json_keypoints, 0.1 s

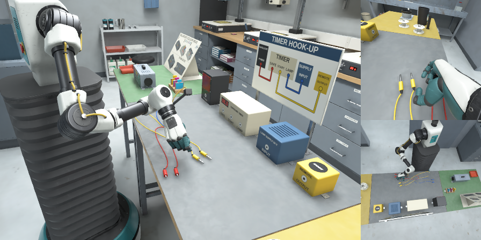R 297 -529 48, 40 -24 -89, -53 -85 -1, 17, tips 16 23 107, 18 67 106, 6 44 73, -10 40 65, -21 39 59. Base. Camera -202 -1123 567, 54 71 -46, 80 -60 1
{"arm": {"points": [249.6, -499.8, 154.2, 306.9, -512.9, 48.0, 287.6, -544.3, 47.8], "thumb": [16.3, 23.3, 106.6], "index": [17.6, 66.7, 105.8], "middle": [6.0, 43.5, 72.6], "ring": [-10.2, 39.8, 65.3], "little": [-21.4, 39.3, 58.5]}, "base": [0.0, 0.0, 0.000]}

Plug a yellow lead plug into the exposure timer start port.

{"arm": {"points": [244.1, -491.1, 140.3, 311.3, -513.0, 41.6, 288.9, -541.7, 39.4], "thumb": [16.3, 25.3, 105.6], "index": [17.6, 65.7, 105.8], "middle": [6.0, 43.6, 74.5], "ring": [-10.2, 40.8, 65.3], "little": [-20.4, 39.3, 58.6]}, "base": [-0.2, -0.1, 0.000]}
